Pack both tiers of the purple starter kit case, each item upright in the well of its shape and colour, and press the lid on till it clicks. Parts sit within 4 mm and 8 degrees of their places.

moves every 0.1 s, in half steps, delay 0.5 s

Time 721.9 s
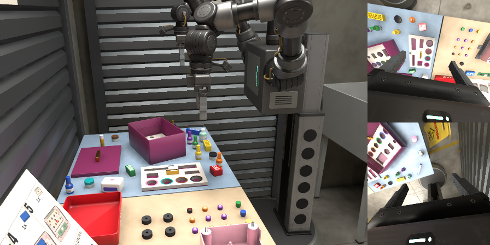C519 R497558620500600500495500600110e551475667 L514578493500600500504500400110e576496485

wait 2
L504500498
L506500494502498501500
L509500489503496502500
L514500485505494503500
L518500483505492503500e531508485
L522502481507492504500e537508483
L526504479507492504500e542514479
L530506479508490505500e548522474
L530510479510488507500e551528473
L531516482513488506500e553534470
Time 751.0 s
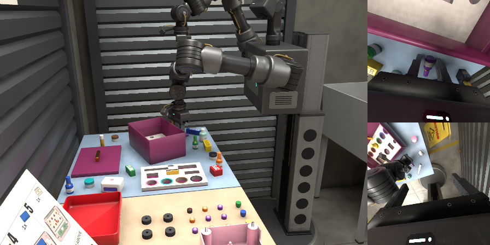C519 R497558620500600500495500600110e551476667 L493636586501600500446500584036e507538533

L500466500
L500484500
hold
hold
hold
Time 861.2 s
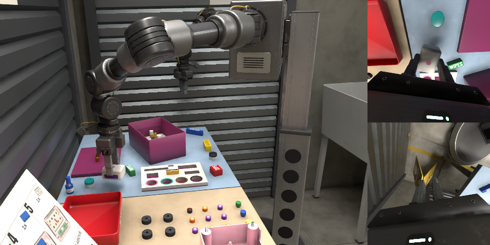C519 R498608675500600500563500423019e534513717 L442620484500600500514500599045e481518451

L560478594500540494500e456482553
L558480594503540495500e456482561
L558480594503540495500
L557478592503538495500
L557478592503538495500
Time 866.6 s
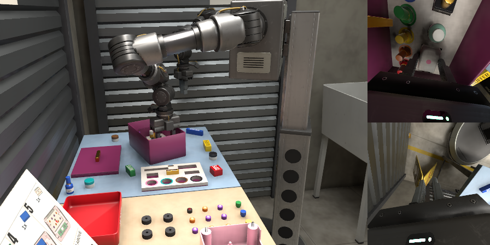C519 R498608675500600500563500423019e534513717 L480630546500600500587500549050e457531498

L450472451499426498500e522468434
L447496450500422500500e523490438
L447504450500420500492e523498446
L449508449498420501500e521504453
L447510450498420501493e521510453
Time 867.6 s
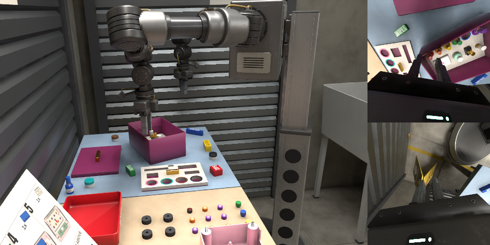C519 R498608675500600500563500423019e534513717 L463608530500600500516500599034e463511476

L447508450500422500500
L447508450498420501500
L449508449498420501500e504502491
L448508452501422502500
L448508452501422502500
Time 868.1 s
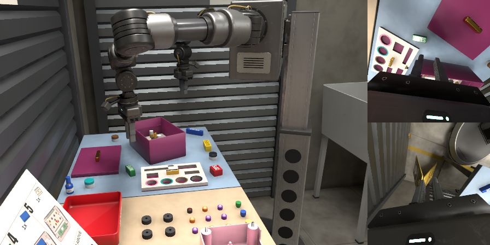C519 R498608675500600500563500423019e534513717 L450610517500600500448500585027e469513467

L449508449500420500500
L447508450500420500500
L447508450498420501500
L448508452498422501500
L447508450499422502500
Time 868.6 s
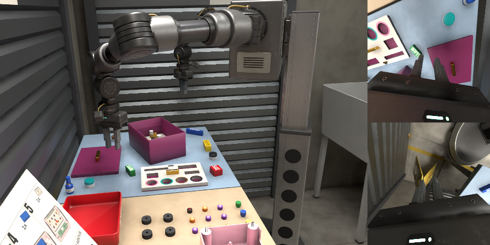C519 R498607675500600500563500423019e534513717 L436612505500600500405500531027e471515463

L447508450501420502500
L449510449500420500500
L450512451500424500500e479516539
L454514458498432501500
L462514465499442502500
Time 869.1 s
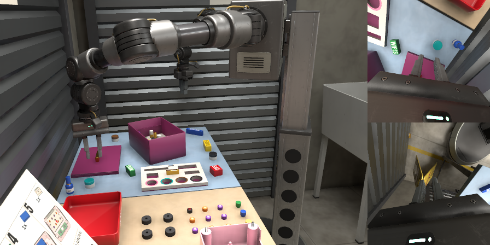C519 R498608675500600500563500423019e534513717 L423614492500600500407500462027e470519464

L475514476498460501500
L485514483500476500500
hold
L497504497
hold
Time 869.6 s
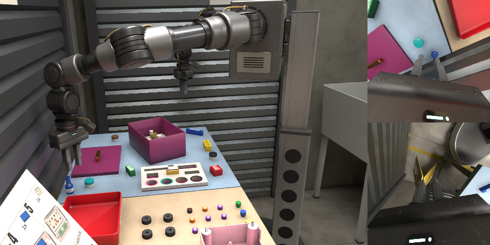C519 R498607675500600500563500423019e534513717 L410617480500600500452500412027e466524472

hold
hold
L501510502
L501520504
L501530504
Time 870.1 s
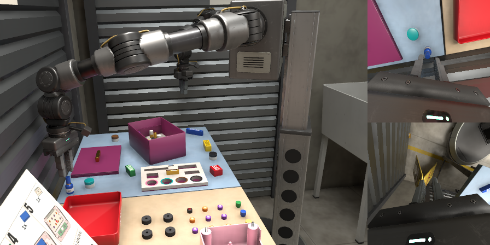C519 R498608675500600500563500423019e533513716 L406620476500600500471501404027e463528479

L499534502
L501528502
L501518502498500501492
L500508500
L499504498
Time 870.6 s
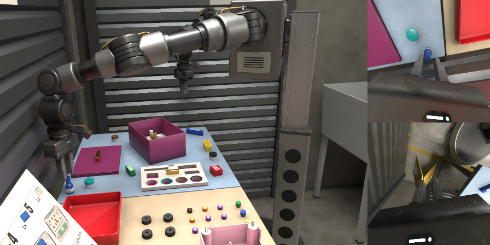C519 R498608675500600500563500423019e533513716 L406622476500600500471500404027e463529480

L499500498500498500492
hold
L500500500500500500494
hold
hold
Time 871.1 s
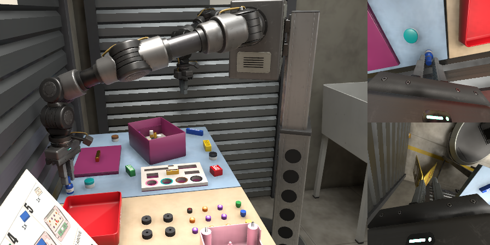C519 R498608675500600500563500423019e534513717 L406628477500600500471500404019e462534483

L503488503
L507474513
L519460534502502499500
L534454559502506499500
L543456578501508502500e519464447
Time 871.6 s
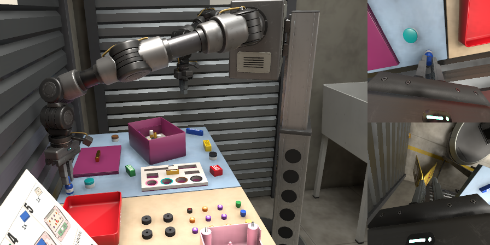C519 R498608675500600500563500423019e534513717 L406628477500600500471500404013e462534484

L549464591500508500500e511472470
L552470596501508498500e503480489
L550470596501508498500e498478501
L552472594502506499500e492466508
L554472595500506500500e487462520
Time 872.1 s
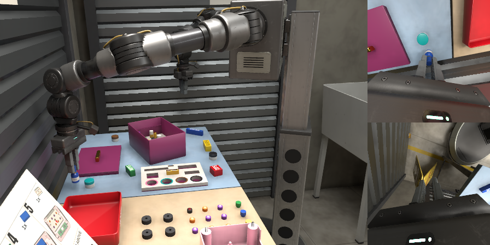C519 R498608675500600500563500423019e533513716 L411620485500600500469500405013e465528475

L554470595499508498500
L553470598501508498500e479478537
L550470596501508498500e479468545
L550472594500508500500e477460554
L552472594500508500500e477464562
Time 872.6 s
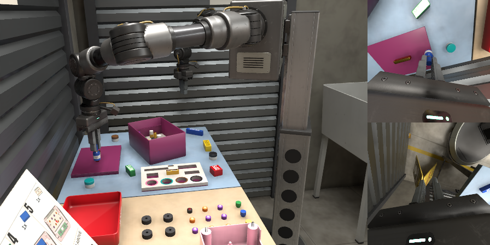C519 R498608675500600500563500423019e534513717 L424612508499600500463500407013e466521471

L552472594501508498500e479472561
L552468596501508498500e480464573
L551474592500508500500e482466575
L549484591500506500500e484482581
L545502585500506500500e485500578
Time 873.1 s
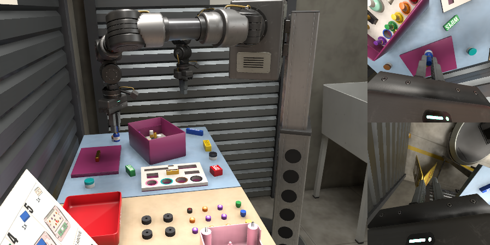C519 R498608675500600500563500423019e533513716 L437605533499600500457499410013e461513481

L535538563
L521572540502504499500
L508586516
L501578504
L499556498
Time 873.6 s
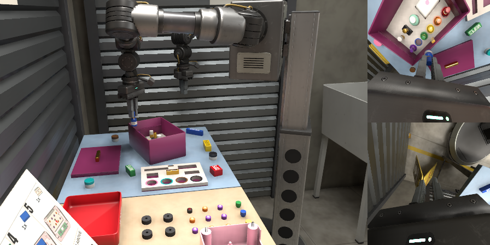C519 R498607675500600500563500423019e534513717 L450599556500600500451500413013e456505499

L501534498
L502514499
hold
L500500500
hold
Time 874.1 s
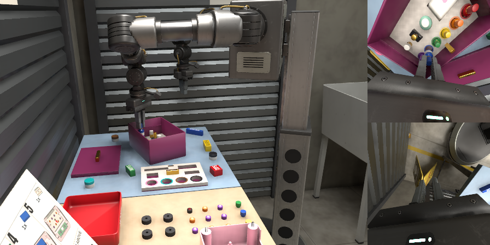C519 R498608675500600500563500423019e534513717 L454616564500600500449500414013e455517510

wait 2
L500506500
L500512500
L499516498
L500516500
L500522500
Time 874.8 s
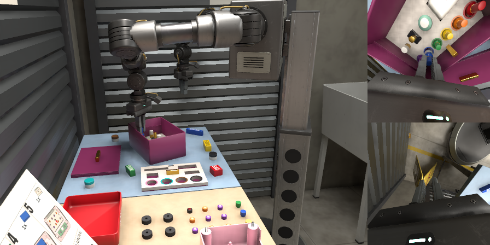C519 R498608675500600500563500423019e534513717 L454619564500600500449500414013e455520510

L500526500
L500524500
L500516500
hold
hold
